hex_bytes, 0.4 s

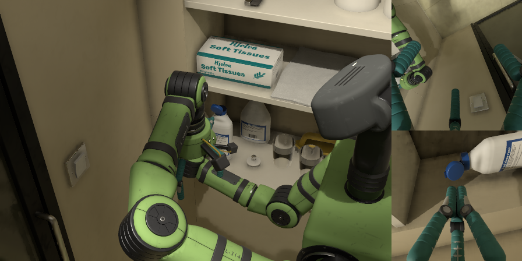R -3 1042 1291, 25 15 96, 37 90 -24, 2. L -43 805 808, 0 100 0, -40 0 -92, 102. Camera 1276, -3 64 77, 100 5 0

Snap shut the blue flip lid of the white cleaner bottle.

7D07C69C4800800800FF4800800800800800800000
